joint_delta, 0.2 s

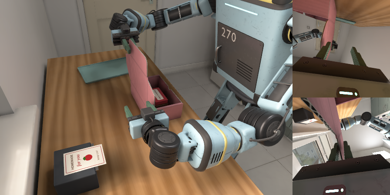R joints 69 41 -51 88 132 -60 112, 516 -97 1109, -1 98 -21, -100 -1 1, 16. L joints 56 17 -14 59 104 -89 99, 570 136 1009, 0 -99 -14, 100 0 -1, 65. Torso joints 494. Base. Camera 727 626 1434, -28 -75 -60, -94 35 1

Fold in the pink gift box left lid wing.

R505483492501487515512484 B500500500
